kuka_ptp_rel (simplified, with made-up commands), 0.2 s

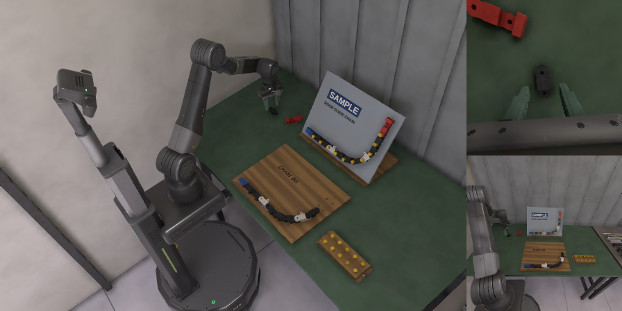R joints -18 51 72 0 57 119, 632 116 45, 0 0 -100, -98 19 0, 46. Torso joints 481. Base. Camera -204 -1047 1393, 29 59 -76, 80 -59 -15

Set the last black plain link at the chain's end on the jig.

PTP_REL {A1 0.13, A2 1.07, A3 0.12, A4 0.00, A5 -1.14, A6 -0.13}
